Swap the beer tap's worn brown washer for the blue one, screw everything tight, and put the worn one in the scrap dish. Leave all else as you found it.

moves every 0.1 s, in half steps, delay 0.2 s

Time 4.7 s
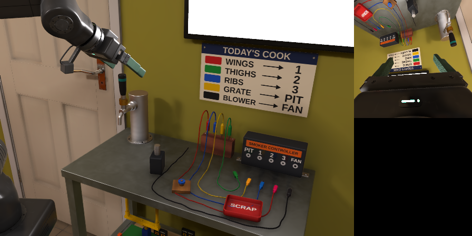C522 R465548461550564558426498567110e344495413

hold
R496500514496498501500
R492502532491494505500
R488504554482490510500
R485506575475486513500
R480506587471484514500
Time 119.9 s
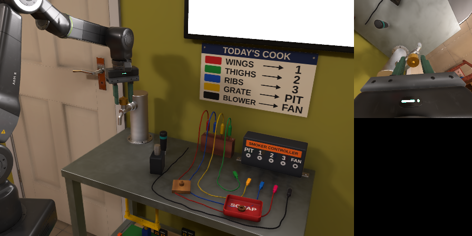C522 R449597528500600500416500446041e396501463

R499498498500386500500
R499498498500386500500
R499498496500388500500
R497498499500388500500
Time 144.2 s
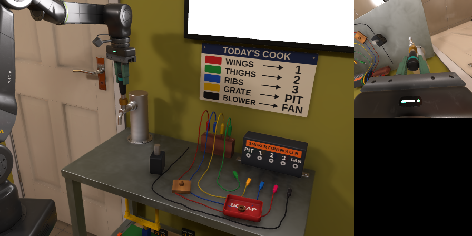C522 R449578528500600501433500575028e393498457

R497498499501614502500
R497498499501612502500
R497498499501612502500
R497498499501612502500
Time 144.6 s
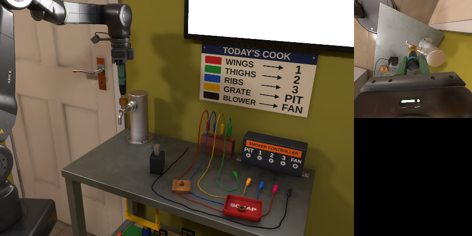C522 R449578528501600500510500599028e393498458

R497498499501612502500
R497498499503612501500
R497498499503614501500
R497498499503614501500
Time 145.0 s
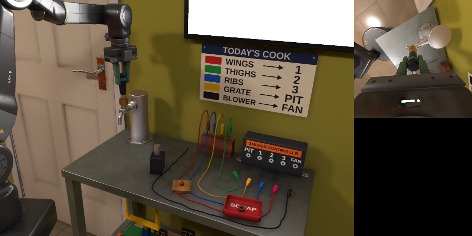C522 R449578528500600500580500560028e393498458

R497498499502612499500
R497498499502612499500
R497498499502612499500
R499498498502612499500
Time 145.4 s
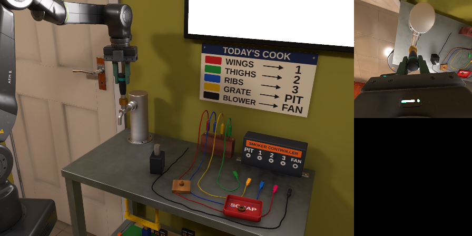C522 R449578528500600500598500480028e393498458

R499498498502612499500
R499498498502612499500
R497498499502612499500
R497498499502614499500
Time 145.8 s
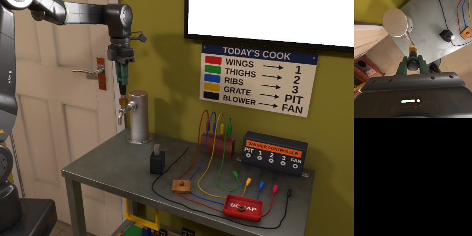C522 R449578528500600500551500414028e393498458

R497498499500614500500
R499498498500612500500
R499498498502612499500
R499498498500612500500
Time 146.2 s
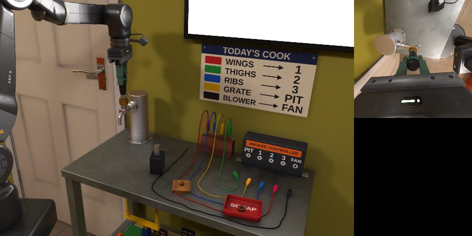C522 R449578528500600500470500405028e393498458

R497498499500612500500
R497498499500612500500
R497498499500612500500
R497498499500606500512
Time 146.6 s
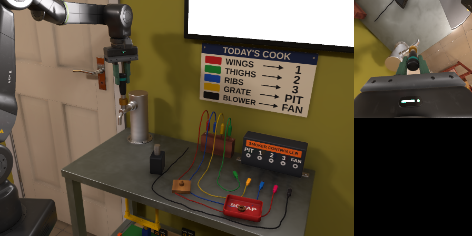C522 R449578528500600500409500458028e393498458

R499498498500566500500
R499498498500524500500
hold
hold
